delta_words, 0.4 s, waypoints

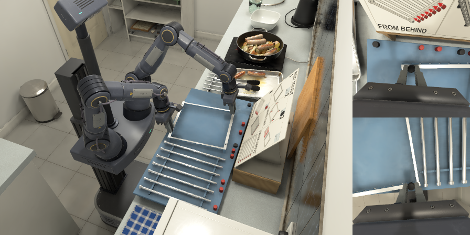R -75 1035 911, 19 98 -9, -39 -1 -92, 19. L 238 1041 1025, 19 98 -8, -38 0 -93, 19. Base. Camera 1164, -3 73 69, 100 5 0

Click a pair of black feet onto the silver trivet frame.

R left 3 down 6 away 3 tipaway 0 close 19 L right 1 tipaway 0 close 18 B500500500
